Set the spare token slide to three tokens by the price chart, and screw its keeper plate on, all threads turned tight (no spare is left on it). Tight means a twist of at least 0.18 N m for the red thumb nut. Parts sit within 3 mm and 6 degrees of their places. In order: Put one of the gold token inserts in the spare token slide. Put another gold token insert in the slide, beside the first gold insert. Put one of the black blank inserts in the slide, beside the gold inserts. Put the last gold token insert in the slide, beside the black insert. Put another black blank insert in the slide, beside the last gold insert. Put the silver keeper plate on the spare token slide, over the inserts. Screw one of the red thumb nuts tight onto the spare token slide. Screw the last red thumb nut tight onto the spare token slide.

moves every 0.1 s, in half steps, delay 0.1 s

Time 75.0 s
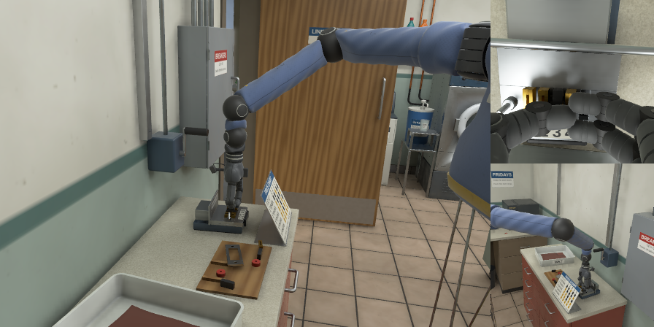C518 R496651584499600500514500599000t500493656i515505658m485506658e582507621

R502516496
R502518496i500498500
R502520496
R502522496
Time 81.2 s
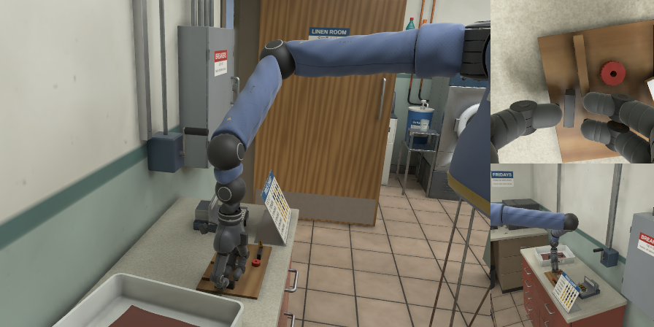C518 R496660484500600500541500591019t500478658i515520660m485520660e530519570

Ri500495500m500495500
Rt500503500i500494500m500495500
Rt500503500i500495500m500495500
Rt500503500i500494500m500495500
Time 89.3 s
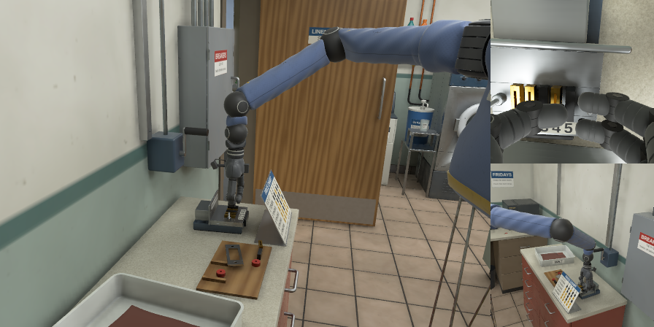C518 R497649588500600499515501599006t500485659i515514661m485514660e585507623

Rt500504500i500494500m500495500e491498496
R502500499t500504500m500496500
R503502498t500500499i500499499m500499499
R502504496t500502499i500498499m500498499
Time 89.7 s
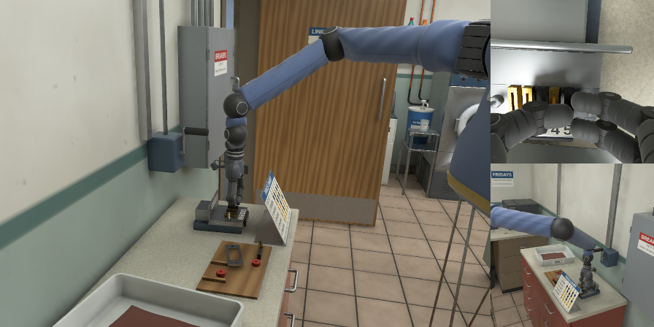C518 R497650588500600500516500599000t500490659i515507661m485508660e584506622

R502506496t500504498i500496498m500496498
R501508494t500505498i500495498m500495498
R501510494t500504498
R501514494
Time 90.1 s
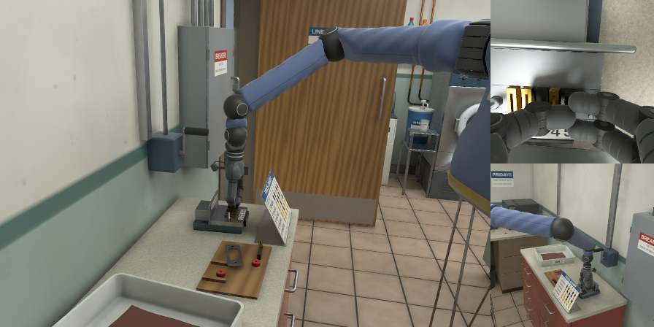C518 R497651588500600500516500599000t500492657i515506659m485506659e583507622

R502516492
R502520492
R503522493
R501524494
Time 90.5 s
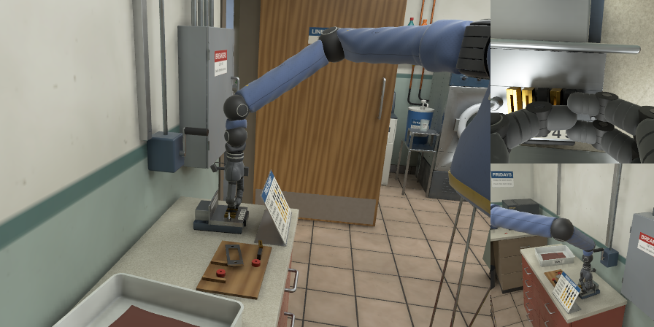C518 R497652588500600500516500599000t500493656i515504657m485505657e583507622

R503526493
R503528493
R503532493
R503534493
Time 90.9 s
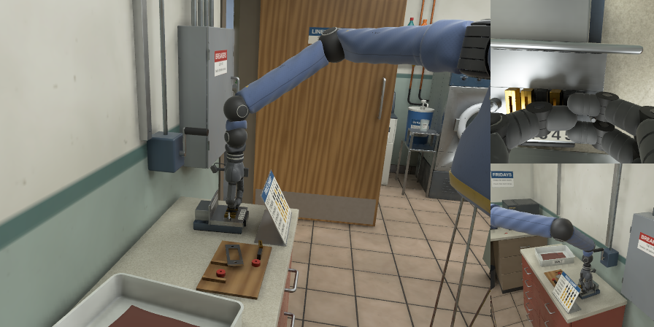C518 R497653588500600500516500599000t500493655i515505656m485505656e582508622

R503532493
R503528493
R503520493
R503512493
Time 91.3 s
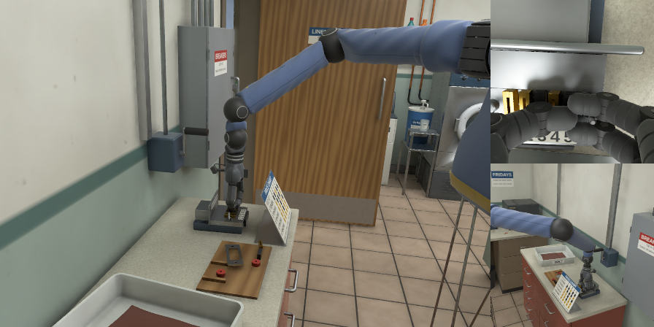C518 R497653588500600500516501599000t500493654i515505656m485505656e582508621

R503504493
R503500493
R503500493
hold
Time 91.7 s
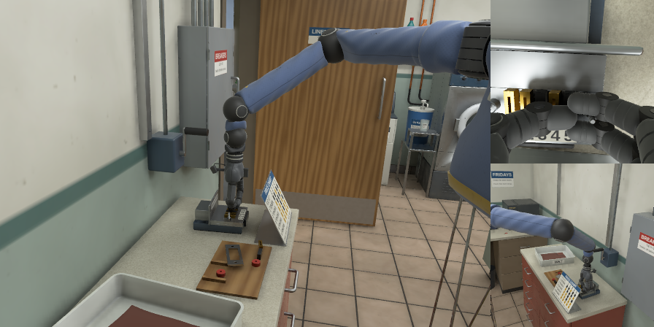C518 R497653588500600500516500599000t500493656i515505658m485505657e583508622

hold
R503508493
R503514493
R503518493
R503524493
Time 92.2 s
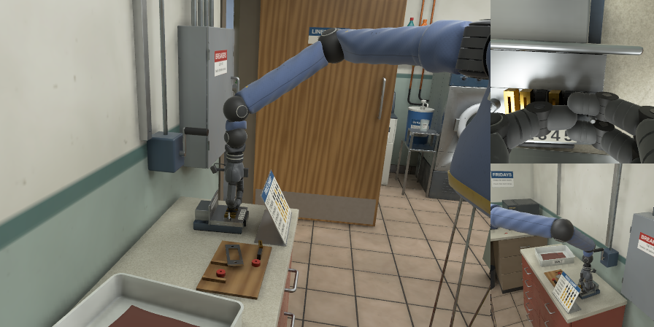C518 R497653588500600500516500599000t500493656i515505658m485505657e583508622

R503528493
R503534493
R503538493
R503542493
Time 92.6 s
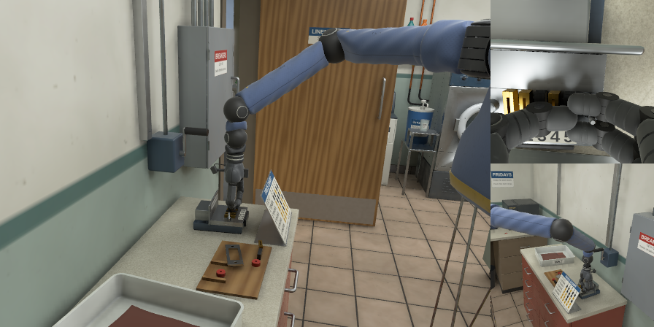C518 R497653588500600500516500599000t500493654i515505656m485505656e582508622

R503544493
R503540493
R503526493
R503510493
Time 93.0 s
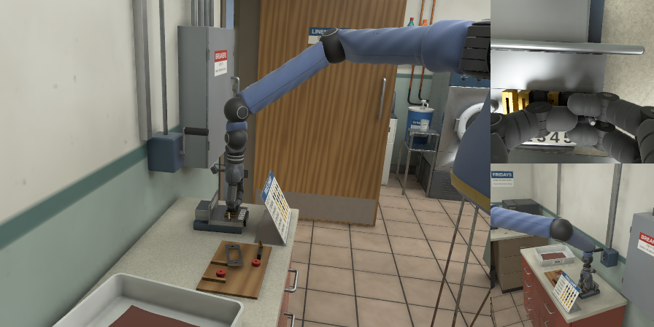C518 R497654588499600499516501599000t500494653i515505655m485505655e582509622

R503502493
R503498493
hold
hold
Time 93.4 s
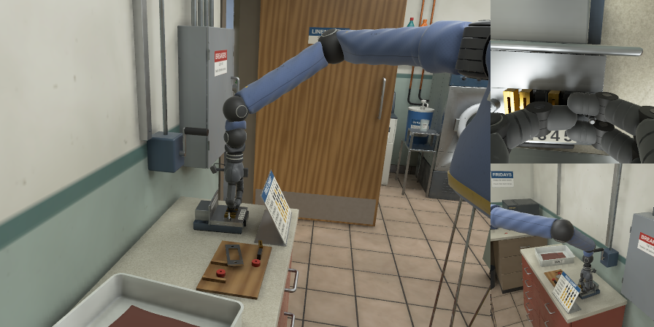C518 R497653588500600500516500599000t500493656i515505658m485505657e583508622

hold
R503494493t500499500i500500501m500500501e493496497
R503484493t500489502i500511502m500511502e494492499
R504468495t500477502i500519501m500519501
R504450495t500474503i500525501m500525501
